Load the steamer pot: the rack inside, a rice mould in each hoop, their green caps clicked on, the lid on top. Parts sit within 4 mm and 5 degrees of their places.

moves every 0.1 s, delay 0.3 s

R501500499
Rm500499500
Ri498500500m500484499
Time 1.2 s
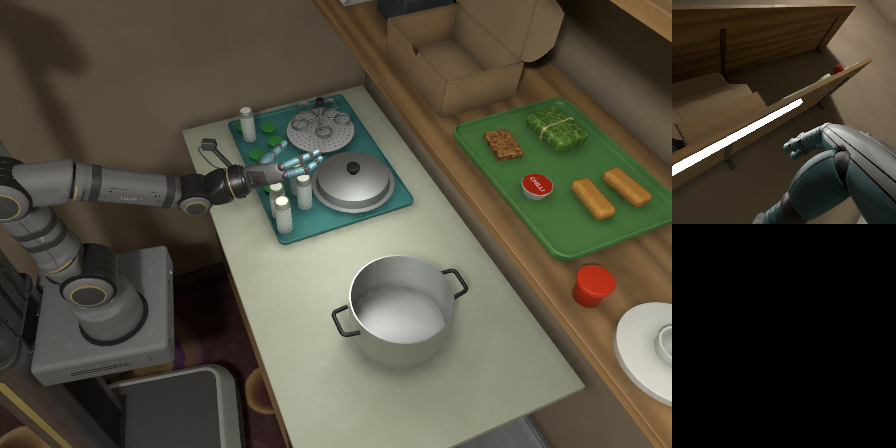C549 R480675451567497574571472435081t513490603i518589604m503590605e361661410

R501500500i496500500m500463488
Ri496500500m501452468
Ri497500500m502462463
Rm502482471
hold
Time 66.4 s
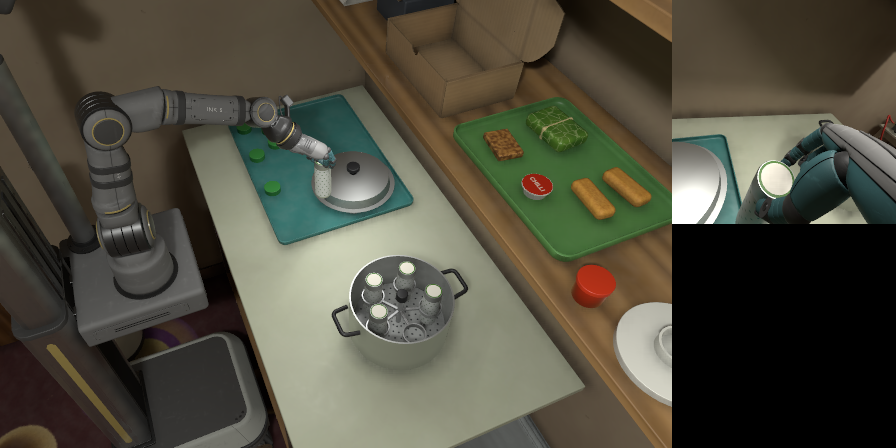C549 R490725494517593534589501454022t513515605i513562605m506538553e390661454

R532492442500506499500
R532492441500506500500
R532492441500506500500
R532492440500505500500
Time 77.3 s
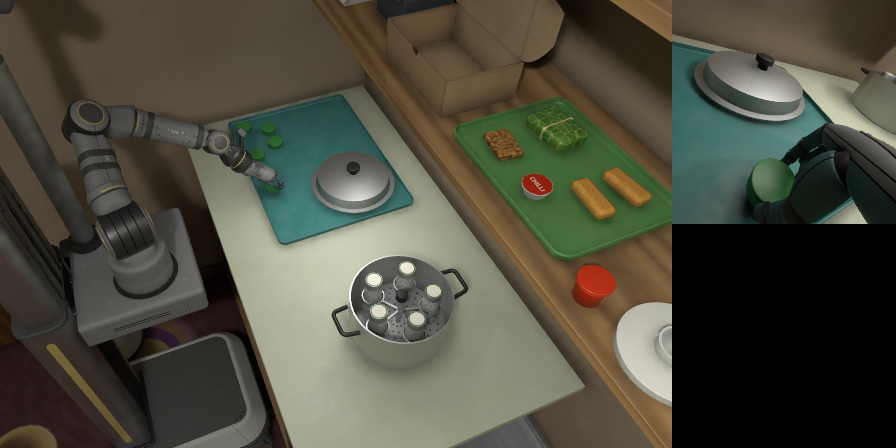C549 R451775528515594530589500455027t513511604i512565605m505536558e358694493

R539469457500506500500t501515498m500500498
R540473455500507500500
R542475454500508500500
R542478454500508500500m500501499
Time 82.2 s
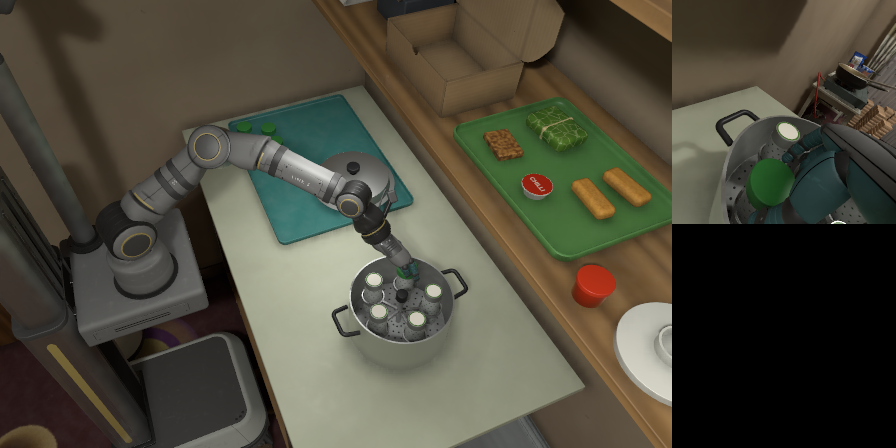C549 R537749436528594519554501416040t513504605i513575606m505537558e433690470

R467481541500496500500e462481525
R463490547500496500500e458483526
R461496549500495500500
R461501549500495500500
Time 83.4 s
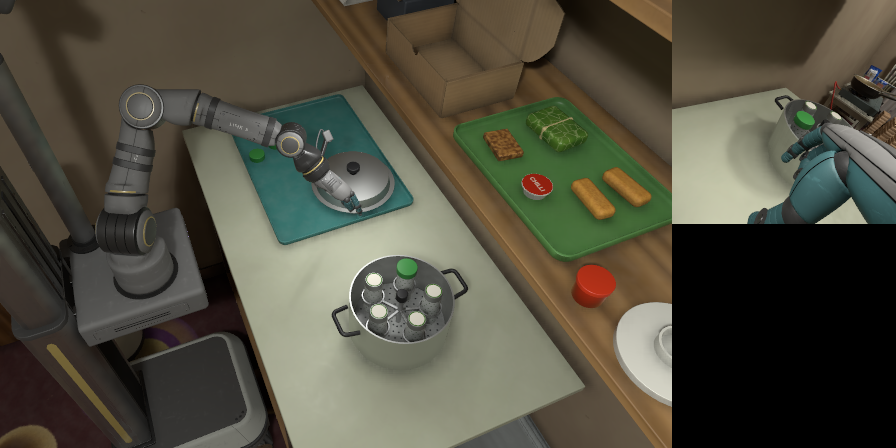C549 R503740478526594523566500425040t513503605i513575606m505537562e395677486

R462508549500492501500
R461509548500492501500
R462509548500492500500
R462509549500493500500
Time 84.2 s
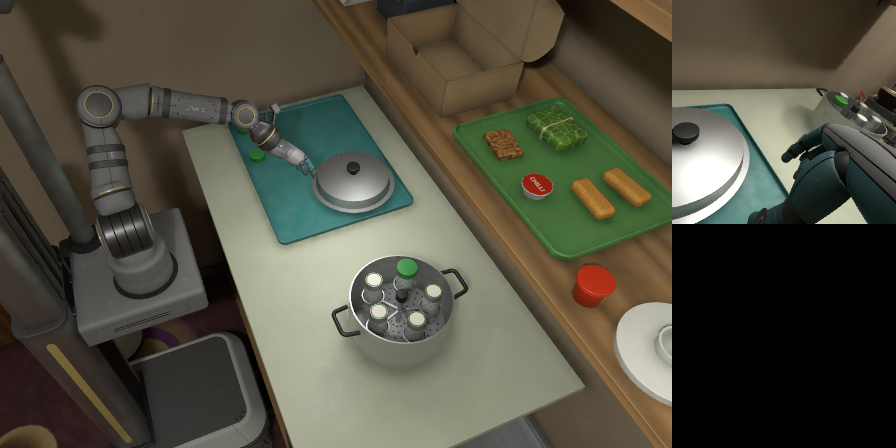C549 R473746514521594527579499439040t513503605i513575606m505537562e369683490

R463515547501494501500
R463517547500495501500
R464519546500495500500
R465523545500495500500
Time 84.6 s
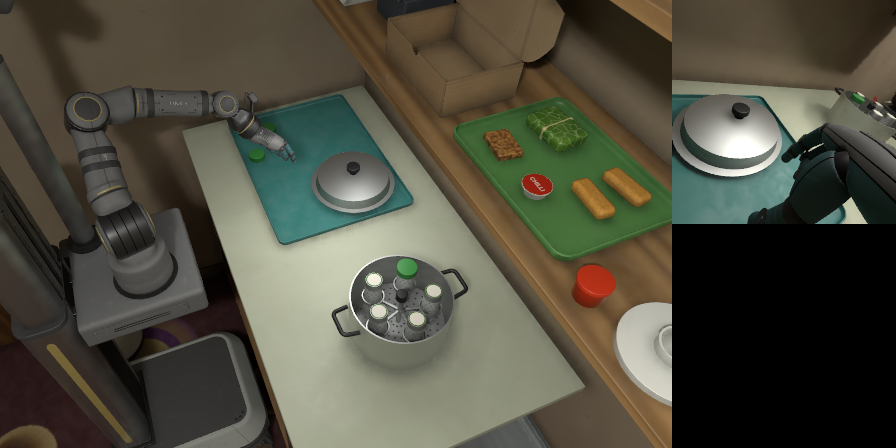C549 R458750531519594528584499446040t513503605i513575606m505537562e361688491

R466527543501495500500e491528510
R471531537
R478533529500498500500
R488530517
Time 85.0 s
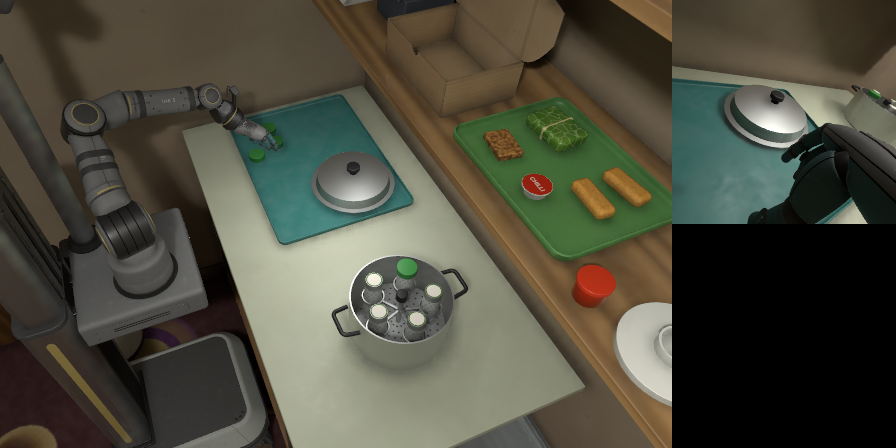C549 R444757548518594529587499451040t513503605i513575606m505537562e356696494

R494524508
R499514502501499501500
hold
R501501499
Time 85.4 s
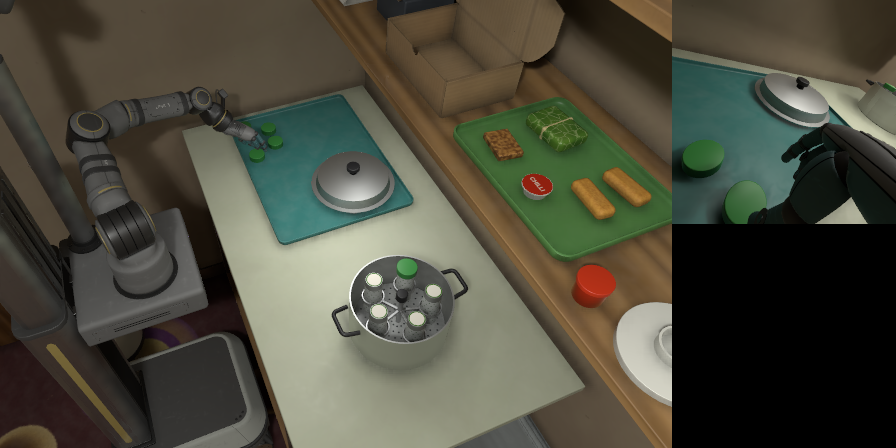C549 R435769560517594530589499454040t513503605i513575606m505537562e354706497

hold
hold
hold
hold
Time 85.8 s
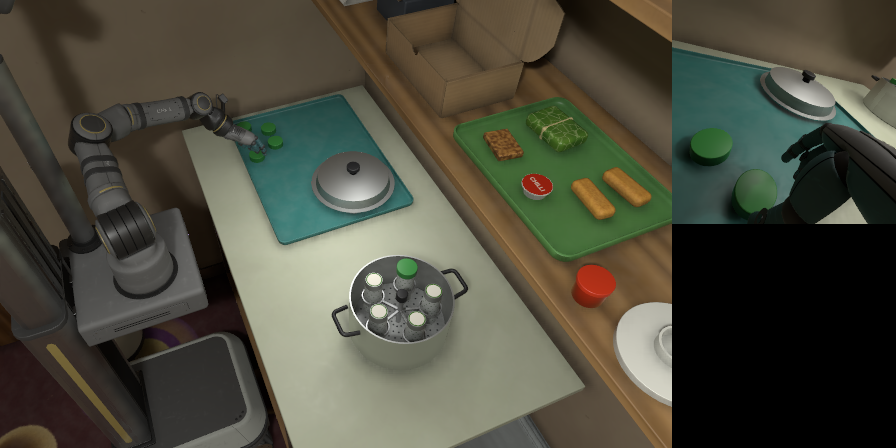C549 R435773561516594531589500454040t513503605i513575606m505537562e354708498

R502499499
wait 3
R502505501
R503511503
R504517505
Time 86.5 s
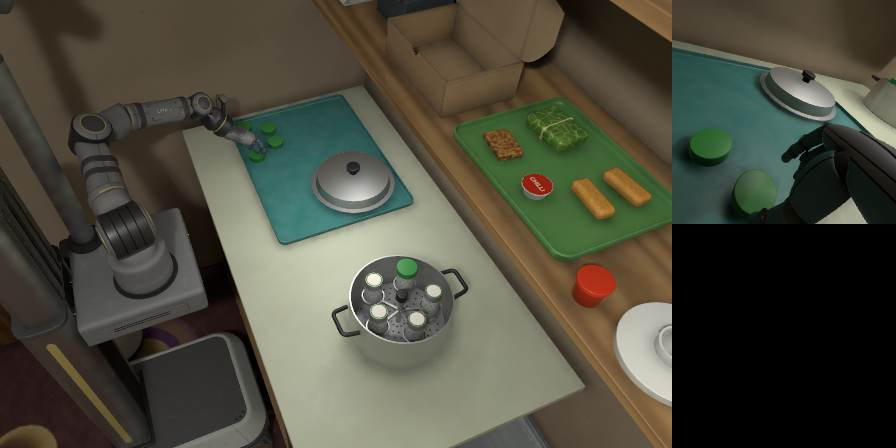C549 R435773560516594531589500454040t513503605i513575606m505537562e355707498

R504519506t500502500i500499500
R503515504t500505500i500497500
R502509502
Rt500504500i500496500
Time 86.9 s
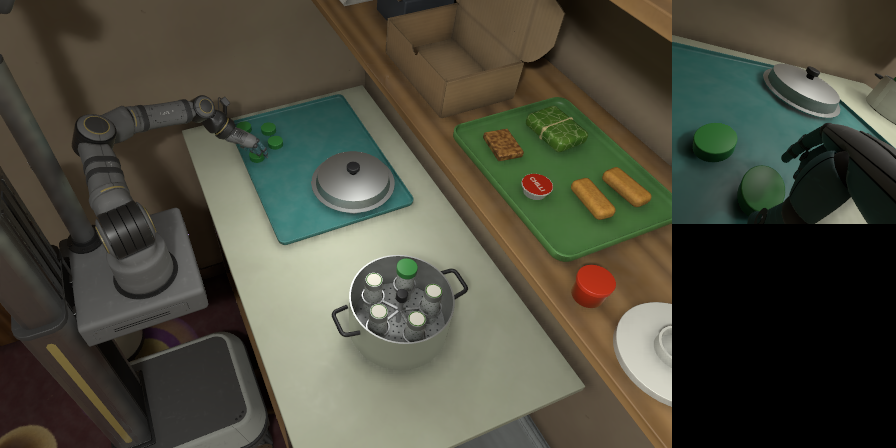C549 R435777562516594530589500454040t513503605i513575606m505537562e356710499

R501500500t500503500i500496500
Rt500503500
Rt500503500i500496500
Rt500504500i500496500
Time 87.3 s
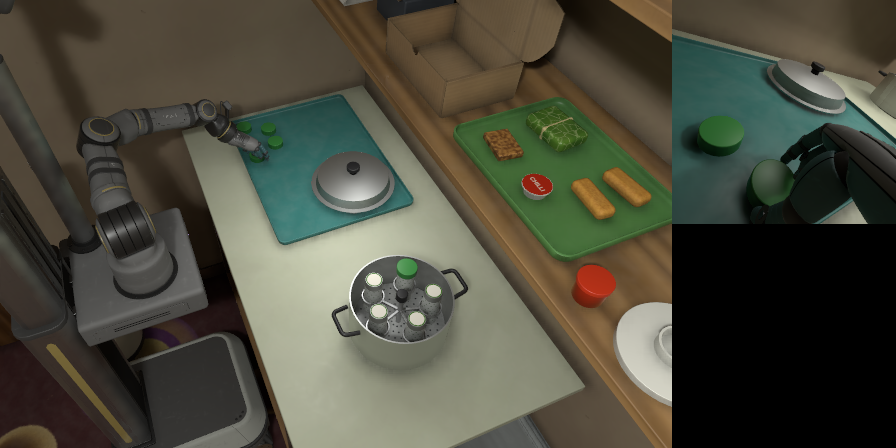C549 R436780563516594530589500454034t513508605i513572606m505537562e357712500

Rt500504500i500495500
Rt500501500i500498500
Rt500506499i500494499m500500499
Rt501512498i501489498m500500497
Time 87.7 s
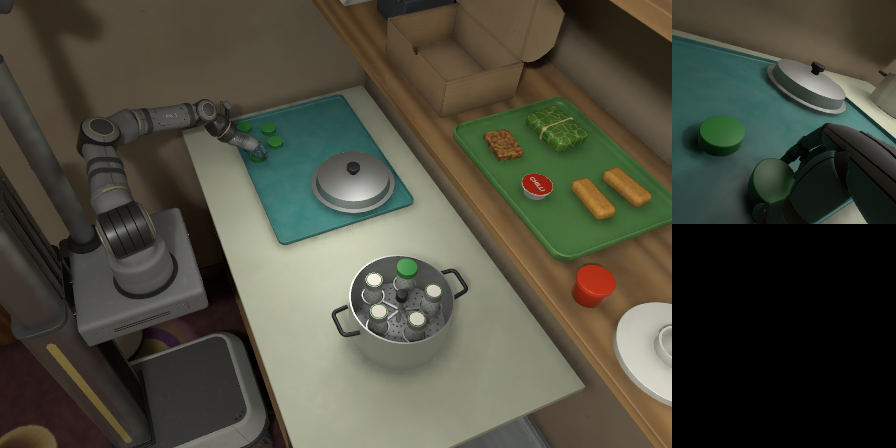C549 R436780563516594530589500454030t513510605i513568606m505537562e357712500

R501498499t501514498i501487498
R501492499t501515498i501486498m500500497
R502484497m500500497
R506474490500501500500i501486498
R511467481500502500500m500500497
R518464469500503500500
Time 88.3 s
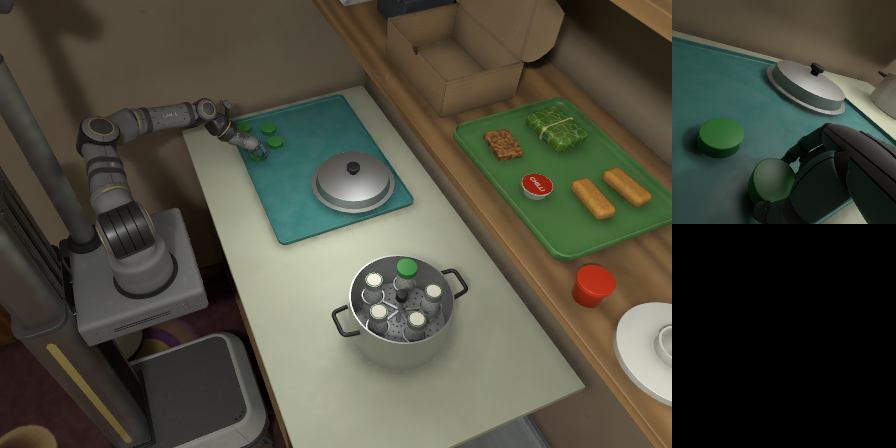C549 R436779563516594531589500454027t513512604i513566605m505537559e357712500

R524465460500503500500
R528469453500504500500m500500498
R529472451499505500500
R530476449499506500500
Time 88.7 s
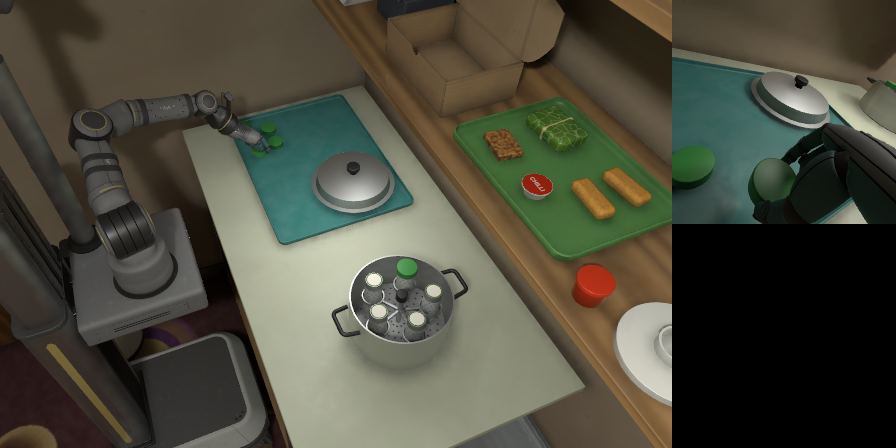C549 R441767555517594530588500452027t513512604i513566605m505537556e356704498

R531478448499507500500m500501498e506481491
R531480448500507500500e507484493
R531482448500508500500e510485494
R531483447500508500500
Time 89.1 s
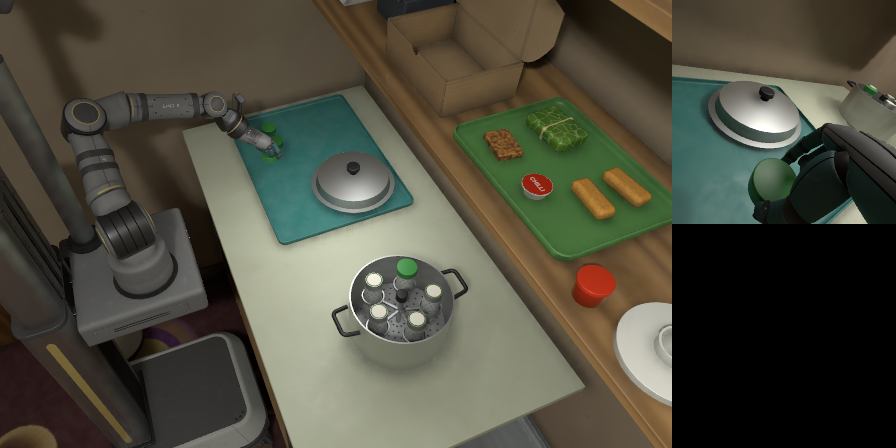C549 R451757538518594529585500447027t513512604i513566605m505537554e357694493

R531484446500508500500
R532484446500508500500
R532485447499508500500
R532486447499509500500
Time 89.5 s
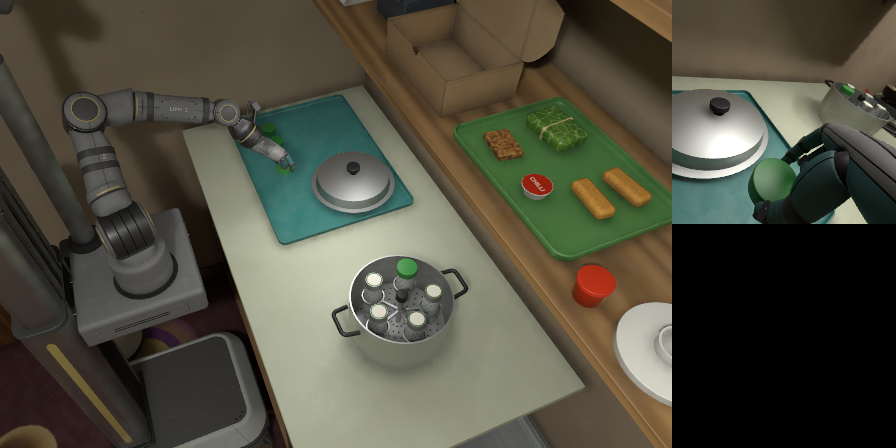C549 R463751519521594527579500439027t513512604i513566605m505538553e361687490

R531487446500509499500
R531487446500509499500
R531488446500509500500
R532487447500508500500
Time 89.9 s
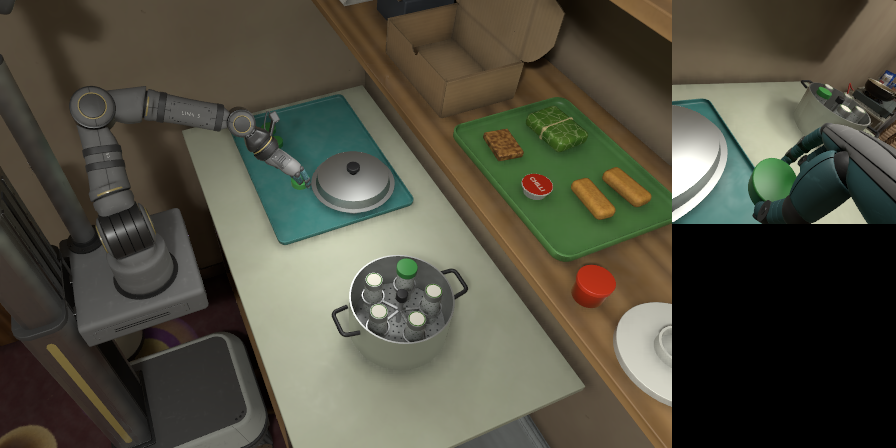C549 R473746502523594525574500432027t513512604i513566605m505538553e368682489

R532487446500508500500
R532487446500508500500
R532488446499508500500
R532488446499508500500
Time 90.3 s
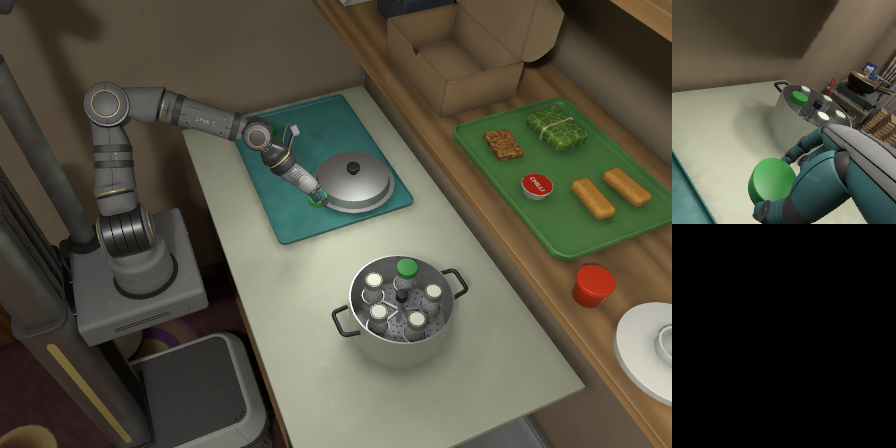C549 R485741483526594523566500424027t513512604i513566605m505538553e378677487

R532489446500508499500
R532491446500507499500
R531493446500507499500
R531497445500506500500
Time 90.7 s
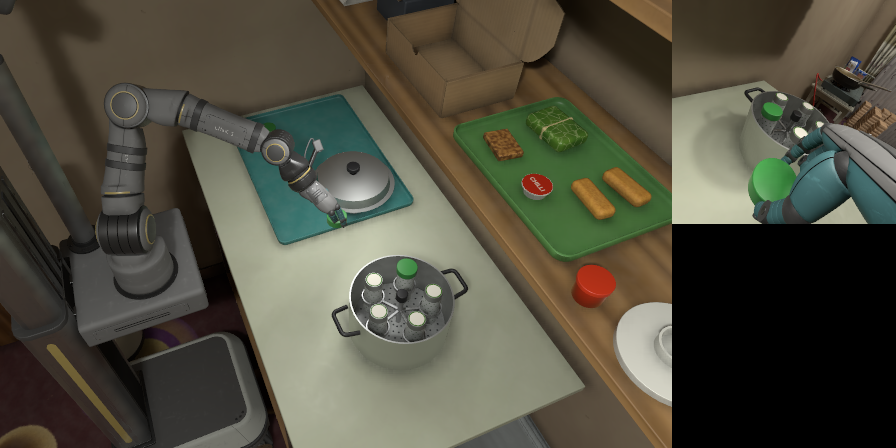C549 R499736461528594519557500418027t513512604i513566605m505538553e392674484

R531502446500505500500
R528511452500504500500
R522518462500503499500
R514521476500502499500
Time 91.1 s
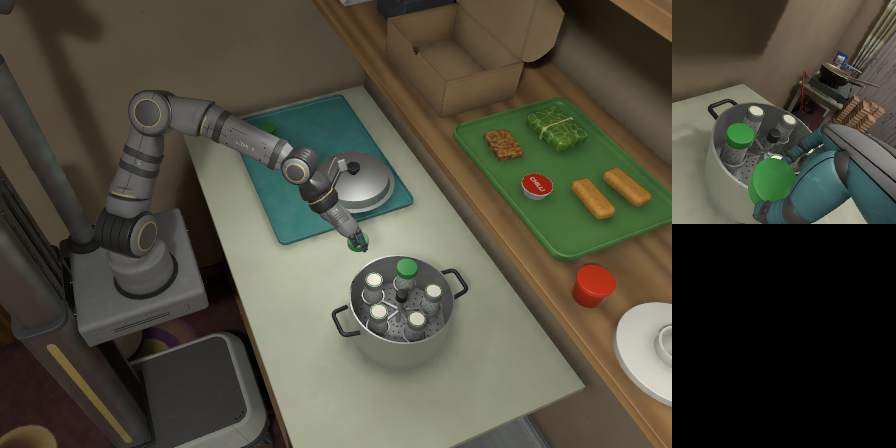C549 R510734441529594517550500413027t513512604i513566605m505538553e406674478

R507520488
R502513496
hold
hold
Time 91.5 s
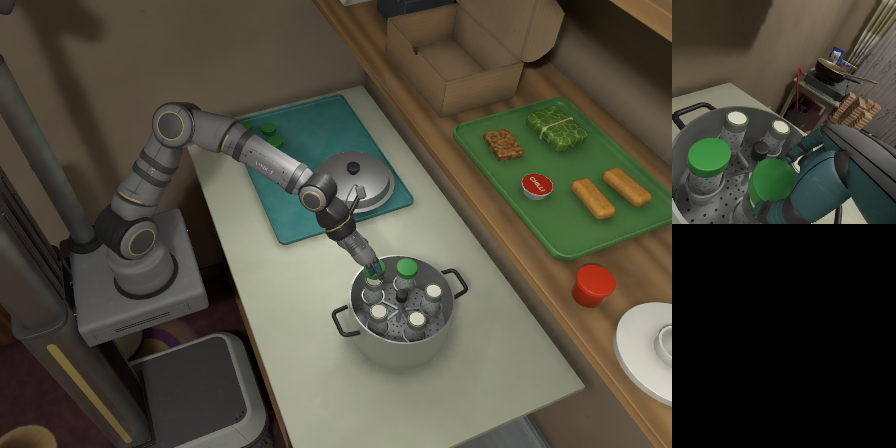C549 R518740429530594516547500412027t513512604i513566605m505538553e418677472

R500500500
hold
Rt500514498
hold
R500500500
hold
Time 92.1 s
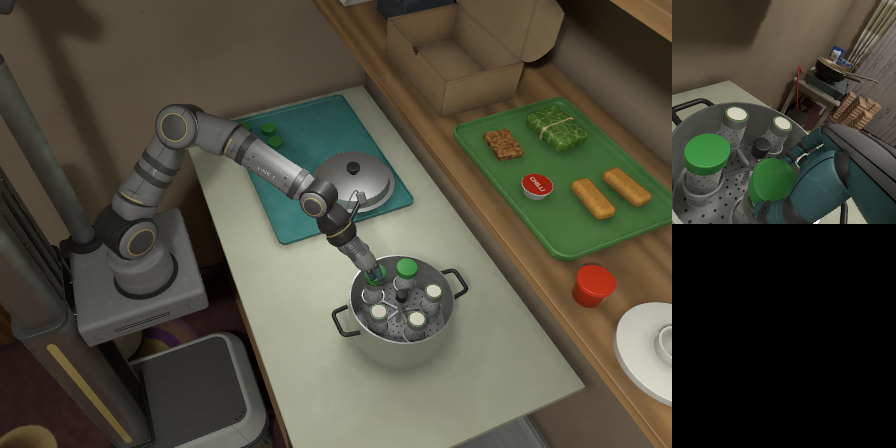C549 R518743428531594516546500411027t513512604i513566605m505538553e420678472

hold
R499506501
R499512501501500500500
R499517501
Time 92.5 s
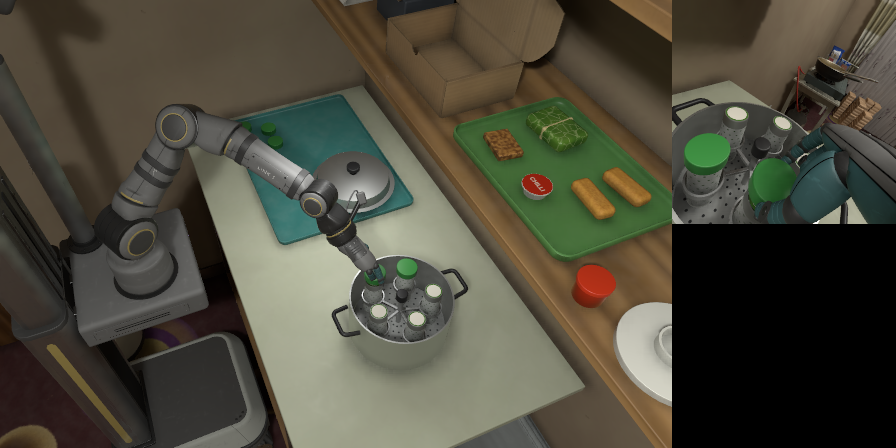C549 R518743428531594516547500411027t512512604i513566605m505538553e420678472

R500517500t501511499i501489499
R500513500t500504500i500496500
R501507500t500499500i500501500
Rt500499500i500501500
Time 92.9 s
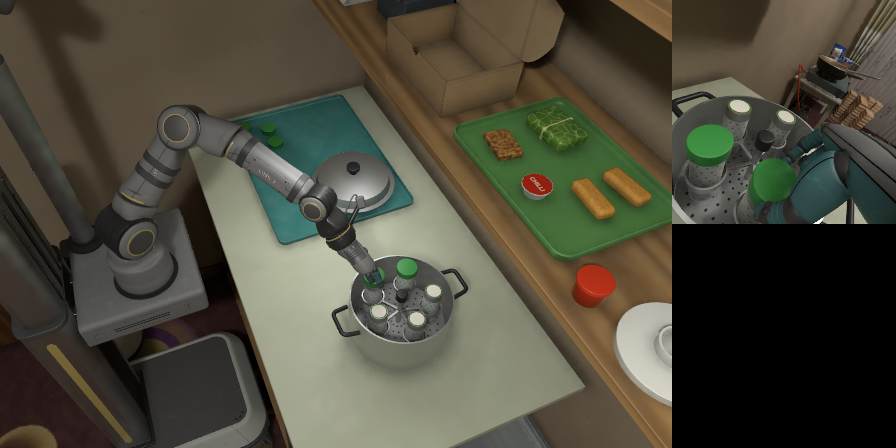C549 R518746429531594516547500412027t512512604i513566605m505538553e421678472

R500501500t500498500i500502500
Rt500498500i500502500
Rt500494500i500505500m500500501
Rt500493500i500506500m500499505
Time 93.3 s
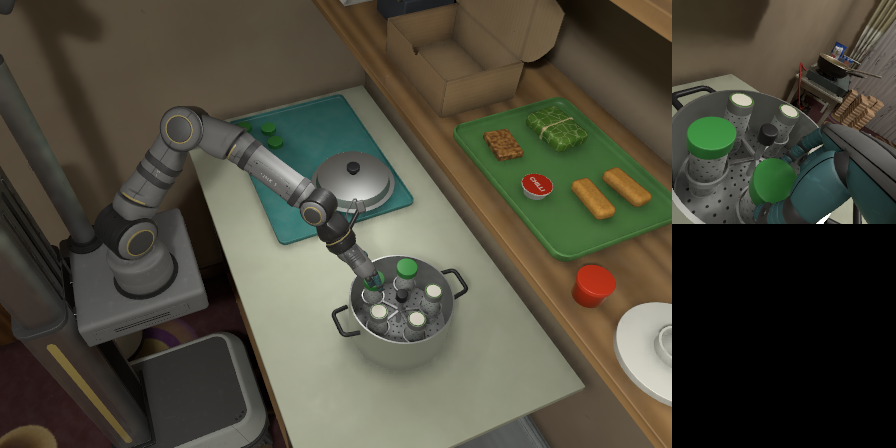C549 R518750429531594517546500411030t512511604i513568605m505538553e422679472

Rt501495500m500498506
Rm500499506
R500498499m500500505
R500492500
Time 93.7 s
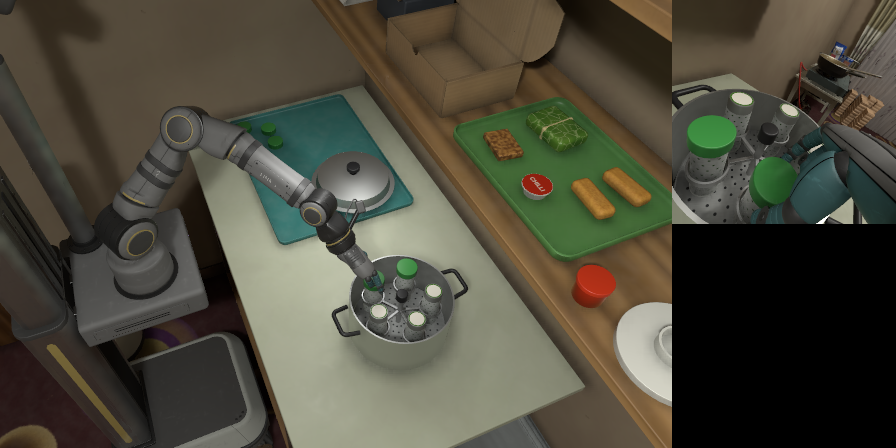C549 R518750429531594517547500411038t512505604i513573606m505537555e422679472

R499484502m500500503
R495475511
R490471522500499499500m500500501
R483474537500497499500
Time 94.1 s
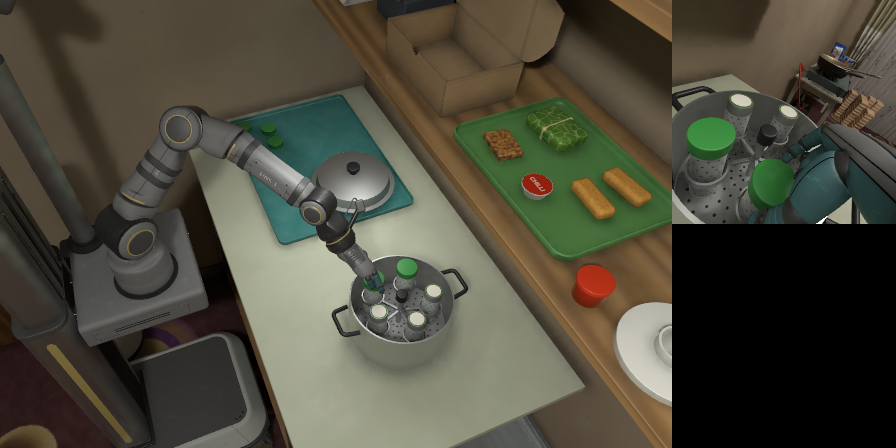C549 R518749429531594517547500411040t513504604i513575605m505536561e421679472

R478481548500495500500
R475490555500494500500
R474496557500493500500
R474501558500493500500
